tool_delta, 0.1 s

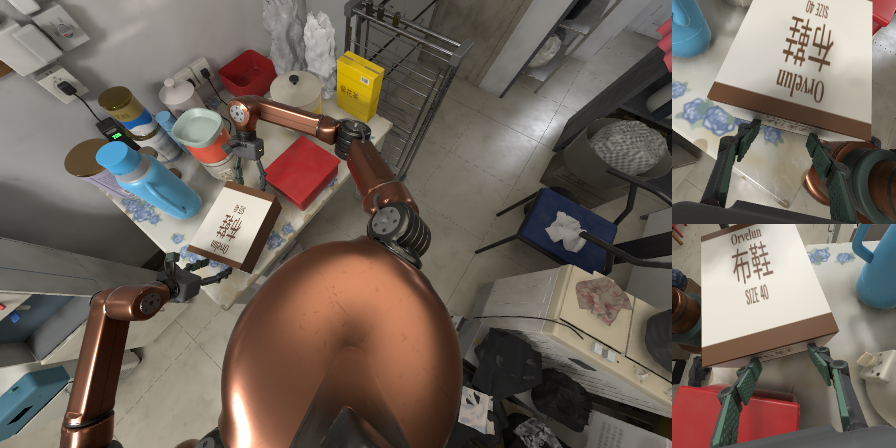R -326 751 454, -16 87 -46, -95 0 32, 80. L -416 779 140, 16 87 46, 95 0 -32, 80. Camera 874, 0 93 36, 100 0 0

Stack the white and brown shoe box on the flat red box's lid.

R525492447499501502499 L543501454498502502501
